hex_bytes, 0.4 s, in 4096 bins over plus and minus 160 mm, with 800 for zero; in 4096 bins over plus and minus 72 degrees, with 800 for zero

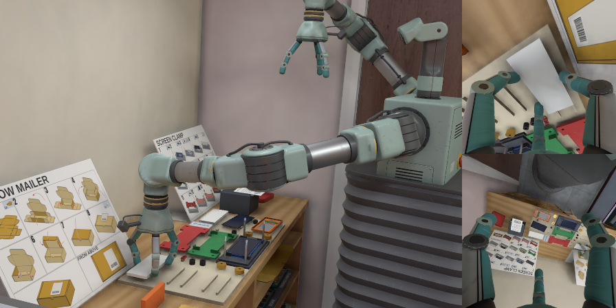R 244 65 1636, 0 100 0, -53 0 -85, 142, tips 0 -82 147, 71 41 147, -71 41 147. L -162 544 1240, 0 100 1, -94 0 33, 71, tips 0 45 146, 36 -22 146, -37 -22 147. Base. Camera 577, 1 20 98, 100 -6 0

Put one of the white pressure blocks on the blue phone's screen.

80080080080080080000080080080080080080080080080059F61E6D38008008009BA800800800800800800800800800800800800
